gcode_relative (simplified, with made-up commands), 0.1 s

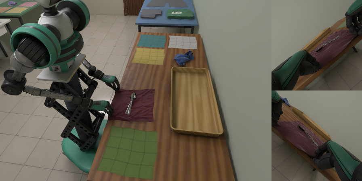R 255 -98 794, 40 8 -92, 90 16 40, 1, tips 16 40 124, 21 54 124, 4 57 125, -13 53 121, -27 55 109. L 247 116 795, 44 -7 -90, -88 16 -45, 0, tips 11 -48 124, 22 -48 125, 2 -55 127, -13 -47 122, -28 -49 109. Base. Camera 575 -858 1680, -14 74 -66, 99 15 -3

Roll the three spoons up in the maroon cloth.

T1 G91 G1 X0.5 Y-0.1 Z2.0 A-0.2 B0.7 C0.0 S0.0
T2 G91 G1 X1.6 Y-0.1 Z2.1 A0.0 B0.9 C0.0 S0.0
